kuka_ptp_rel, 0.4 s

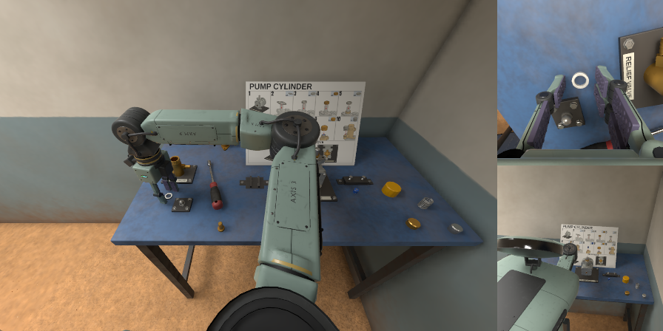R joints 1 103 -86 106 -77 90 11, 514 386 22, 0 0 -100, 100 7 0, 40. Torso joints 560. Base. Camera 235 24 494, 70 21 -69, 29 -96 0

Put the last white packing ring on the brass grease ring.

PTP_REL {A1 -0.04, A2 -0.28, A3 -0.21, A4 -0.22, A5 -0.04, A6 0.04, A7 -0.68}
GRIP(18.2)
